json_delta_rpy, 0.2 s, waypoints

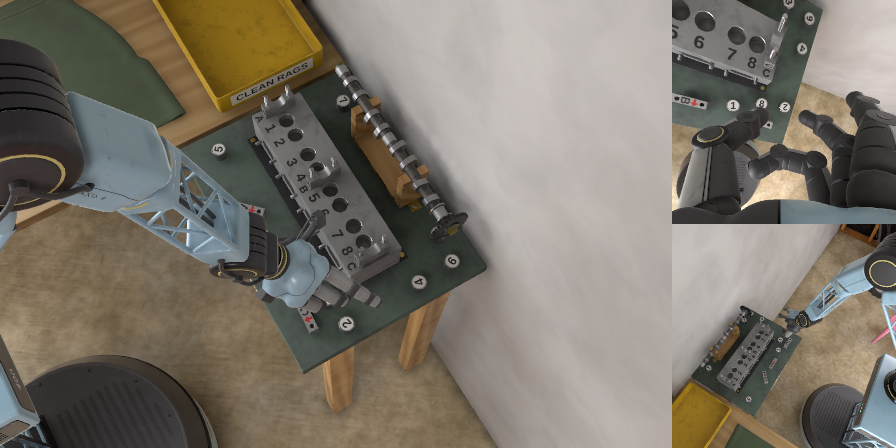R 653 -122 1001, 41 -14 -90, 21 -95 24, 40, tips 0 -33 176, 30 90 178, 0 31 178, -30 -25 119. Base. Camera 457 -496 2252, 20 34 -92, 85 -53 -1

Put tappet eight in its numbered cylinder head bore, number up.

{"arm": {"position": {"x": 1.5, "y": 4.7, "z": -11.0}, "rotation": {"roll": 3.7, "pitch": -2.2, "yaw": -8.6}, "thumb": {"thumb_x": 0.0, "thumb_y": 0.1, "thumb_z": 0.2}, "index": {"index_x": 0.0, "index_y": -0.1, "index_z": 0.0}, "middle": {"middle_x": 0.0, "middle_y": 0.1, "middle_z": -0.1}, "ring": {"ring_x": 0.0, "ring_y": 0.0, "ring_z": -0.2}}, "base": {"forward": 0.1, "left": 0.0, "turn_left": 0.0}}
